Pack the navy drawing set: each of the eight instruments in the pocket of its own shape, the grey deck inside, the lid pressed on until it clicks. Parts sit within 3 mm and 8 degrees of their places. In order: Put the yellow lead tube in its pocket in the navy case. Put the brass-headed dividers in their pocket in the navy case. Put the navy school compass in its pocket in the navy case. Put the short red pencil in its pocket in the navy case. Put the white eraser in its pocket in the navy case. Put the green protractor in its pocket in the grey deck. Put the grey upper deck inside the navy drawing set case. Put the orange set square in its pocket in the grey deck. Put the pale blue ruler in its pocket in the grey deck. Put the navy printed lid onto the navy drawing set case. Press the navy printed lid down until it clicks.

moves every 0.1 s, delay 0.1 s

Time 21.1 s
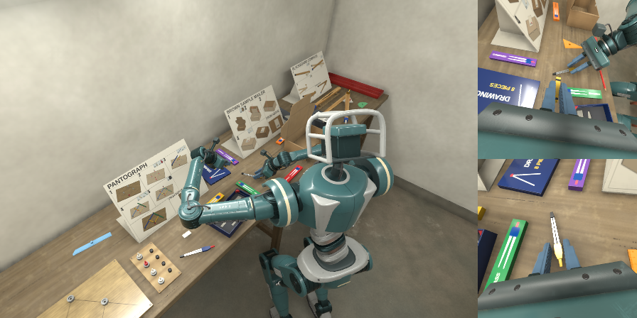C541 R524774524438576521533500595019e630731534 L488738514555567550567500426009e458710412

hold
hold
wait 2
R501485500
R505470502
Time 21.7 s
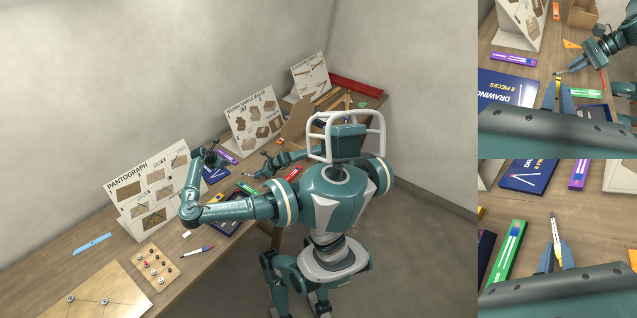C541 R524774524438576521533500595014e630731534 L488738514555567550567500426009e458710412

R517463507e516477509
R530464512e531475510
R539466516
R543469518
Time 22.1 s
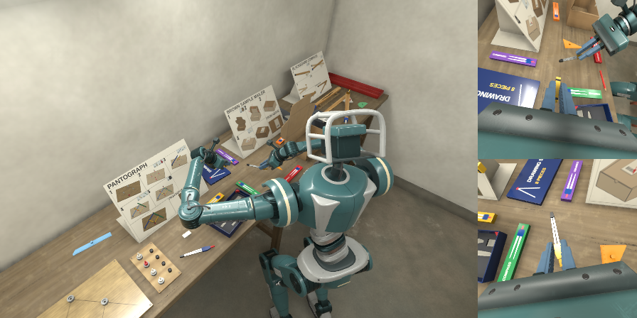C541 R531760527438575522533500595014e637723537 L488738514555567550567500426009e458710412

R546476520
R548482521
R550488522
R551493522e555491485
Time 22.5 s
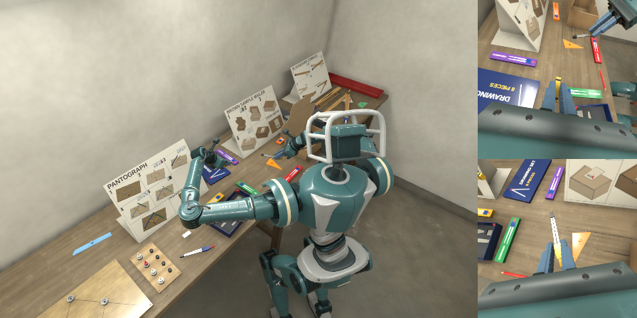C541 R553748536438575522533500595014e657717537 L488738514555567550567500426009e458710412

R552496522
R551496522
R551495522
R551492521
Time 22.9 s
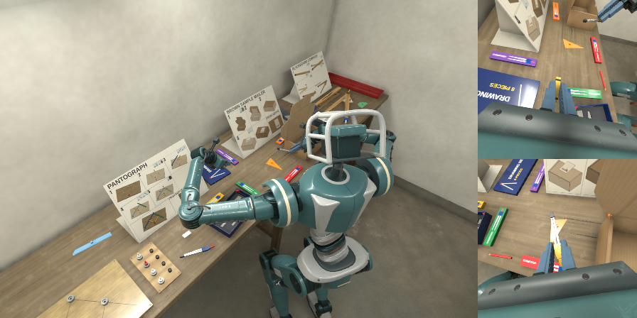C541 R576746545438576521533500594014e681714528 L488738514555567550567500426009e458710412

R550488521
R547486520500500500500
R538488516
R527491511
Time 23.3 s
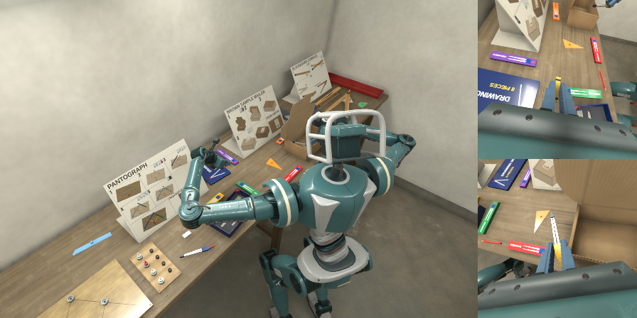C541 R596741554438576522533500594014e697711515 L488738514555567550567500426009e458710412

R514496506500500500500
R504499502
hold
hold
hold
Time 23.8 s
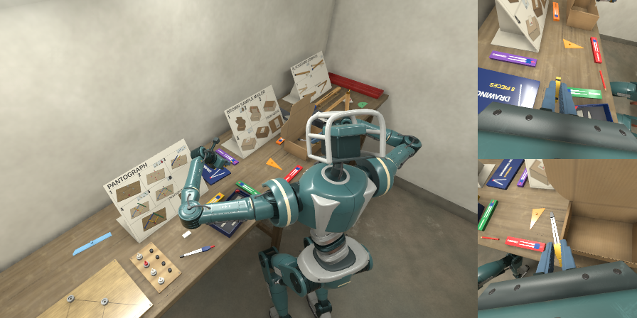C541 R602740556438576521533500594014e701710511 L488738514555567550567500426009e458710412

B498501498
B494505491
B488510482
B482516471
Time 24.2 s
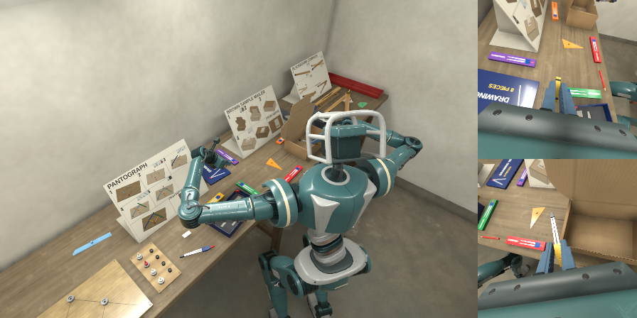C541 R603740554438576522534500594014e702710509 L489738514556567549566500425009e457710412

B477522462
B472527454
B468531448
B465534442
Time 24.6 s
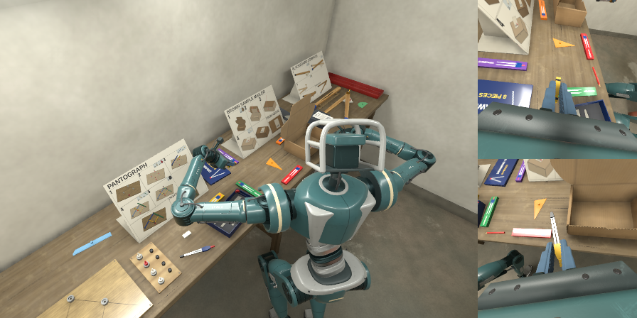C541 R612740538442576530545500589014e705710485 L494738513561567542556500417009e451710415

B463537438
B462539435
B461539434
B461539435
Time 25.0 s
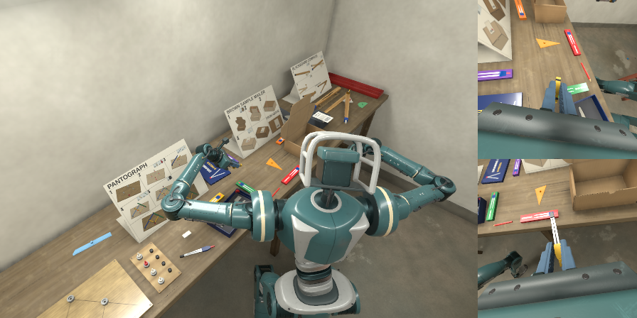C541 R621740512448576540561500579014e703710444 L501738510568567530540500408009e440710422

B463537437
B465535441
B468532446
B471528452
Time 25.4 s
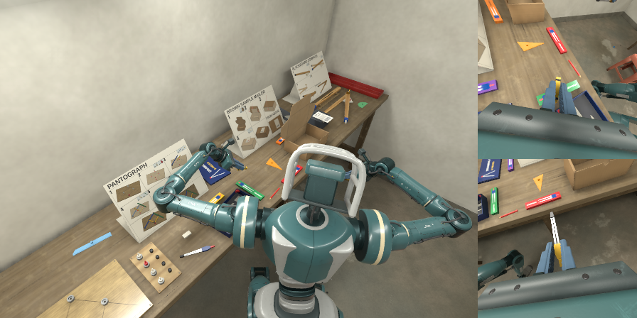C541 R626740486457576549575500566014e693710402 L507738505572567517522500403009e431710430

B476523460
B481518468
B487512478
B492507488
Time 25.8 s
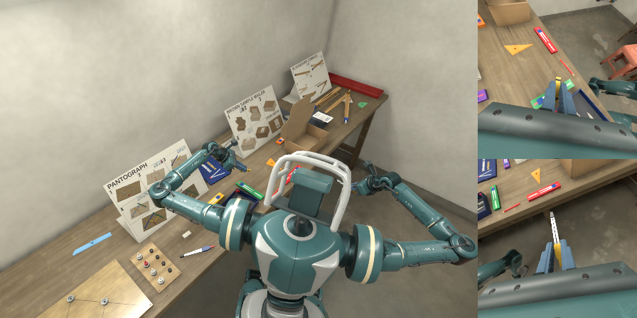C541 R626740469462576554582500557014e682710377 L510738502574567508511500401009e426710437

B496503497
B494504506
B487510513
B478516520
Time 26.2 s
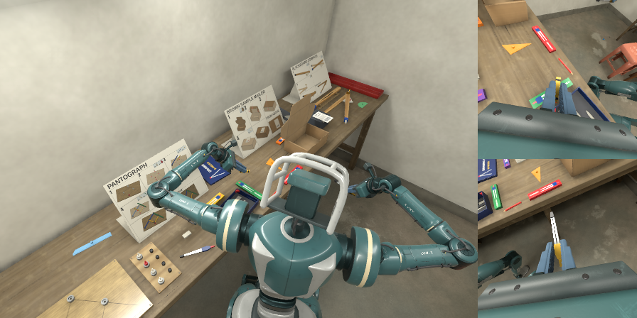C541 R624740468462576553582500557014e679710372 L508738500574567508511500401009e424710437

B471522526
B465526532
B459529537
B455532540
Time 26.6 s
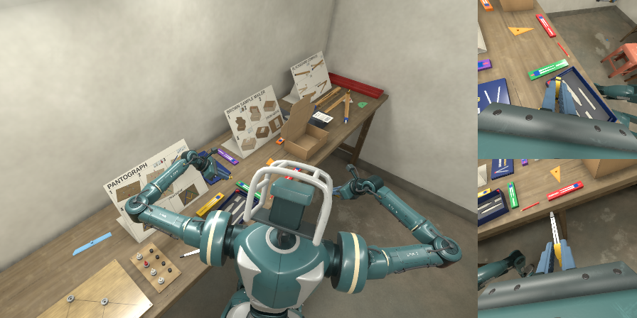C541 R603740464458576550577500564014e667710374 L484738487573567514519500402009e408710419

B453534543
B453534544
B453533544
B454532542
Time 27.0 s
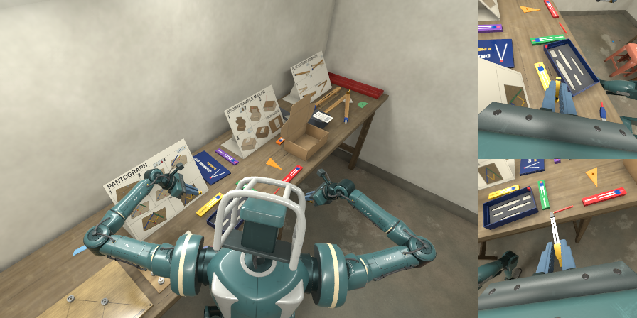C541 R571740455452576544568500573014e647710374 L450738462570567524532500405009e384710385

B456531540
B460529536
B466525531
B472520526
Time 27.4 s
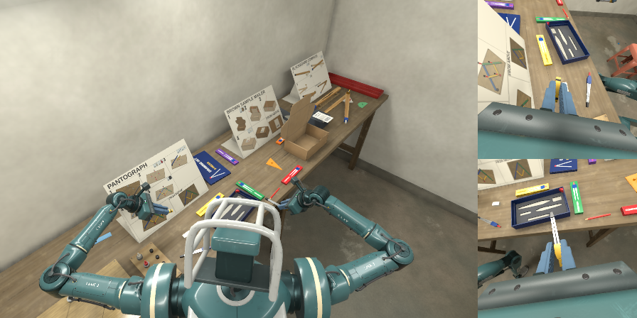C541 R544739443447576539559500581014e628710372 L423738436567567532543500410009e366710351

B479515520
B487510513
B495505506
hold
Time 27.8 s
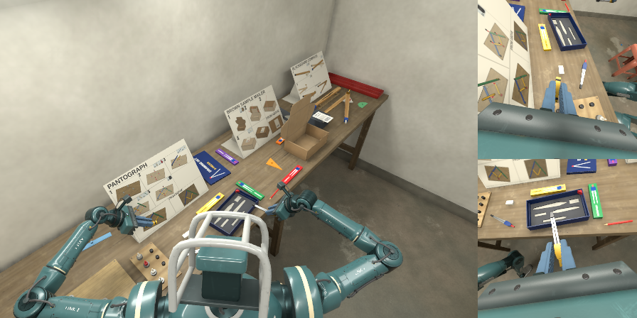C541 R532739437445576536555500584014e619710370 L412738424565567535547500412009e358710333

hold
hold
hold
hold
hold
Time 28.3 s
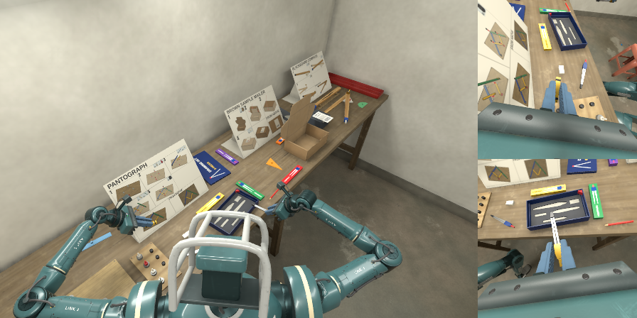C541 R532740437445576536555500584014e618710370 L412738424565567535547500412009e358710333

L511502504500498500500
L524504508500496500500
L536506513500494500500
L542506515500493500500
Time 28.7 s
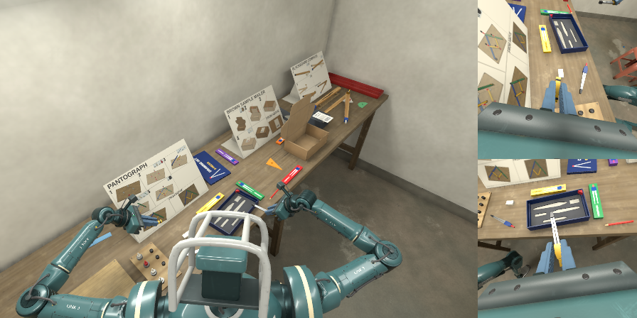C541 R532740437445576536555500584014e618710370 L418739427564567538551500414009e358711335

L545504516500492500500
L546503516500492500500
L546502517500492500500
L546502517500492500500
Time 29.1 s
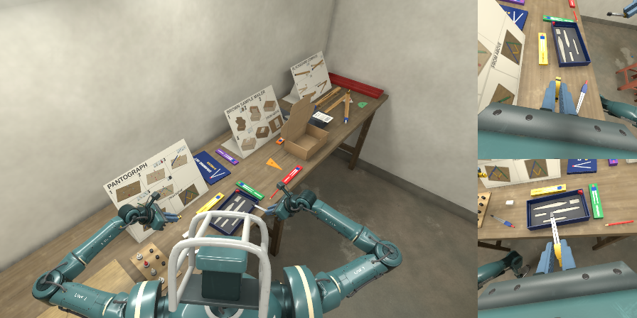C541 R532740437445576536555500584014e618710370 L438741433559567544560500420009e361714347

L546502516501491500500e518501539
L545504516501491500500
L544508516500491500500
L544513516500491500500
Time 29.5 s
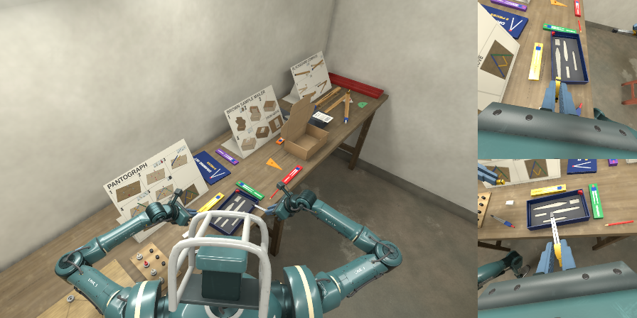C541 R532740437445576536555500584014e618710370 L458743440553567552570500428009e369715364

L542518515500492500500
L540523514500492500500
L536526514500491500500
L533526512500492500500e531516522
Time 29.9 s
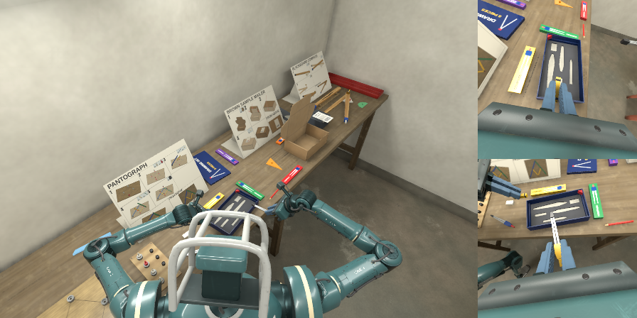C541 R532740437445576536555500584014e618710370 L477751447547567558578500437009e383721379

L522524508500495500500
L511520504
L503512502
hold
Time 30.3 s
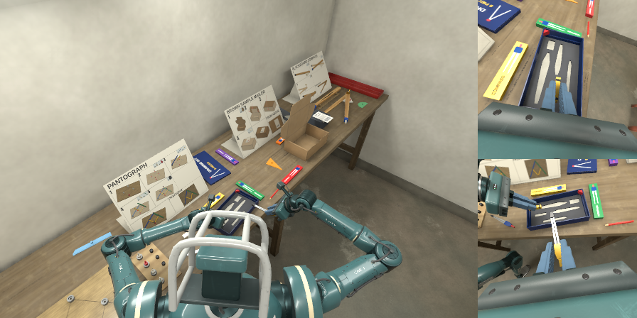C541 R532740437445576536555500584014e618710370 L485760450543567560581500442009e393727386

hold
hold
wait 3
L500510501501499500500
L501519502
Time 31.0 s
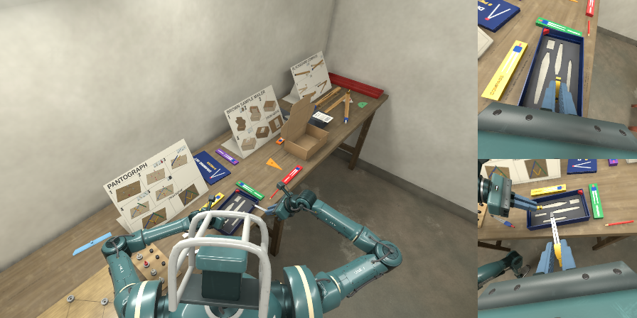C541 R532740437445576536555500584014e618710370 L485761450543567560581500442009e393728386

L501521502
L500516502
L500509501
hold
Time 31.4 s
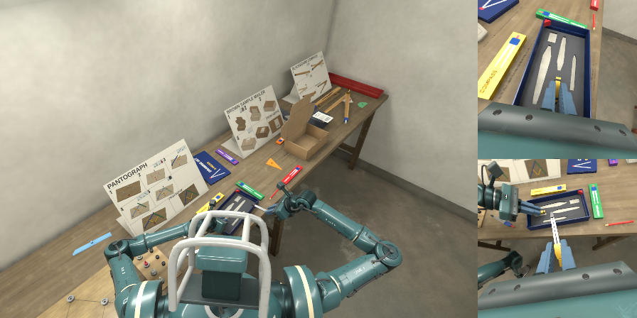C541 R532740437445576536555500584014e618710370 L485769451543567561582500443009e394732385

L500500500
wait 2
L500503500
L500506500
L500505499
L500502499
